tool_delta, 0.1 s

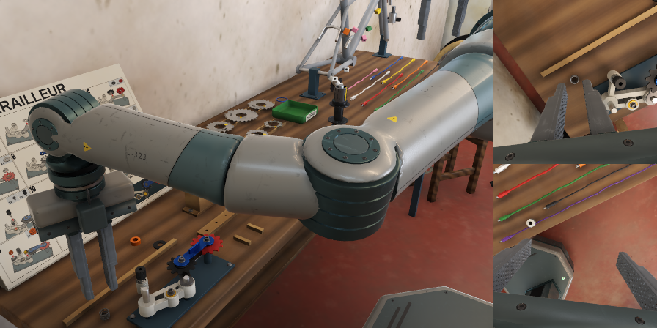R 606 314 1489, 0 100 0, 93 0 37, 128. L -219 478 531, 0 100 0, 82 0 57, 25. Base. Camera 1323, 0 46 89, 100 0 0

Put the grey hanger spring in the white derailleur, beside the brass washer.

R500500500 L500500517500500460500 B500500500
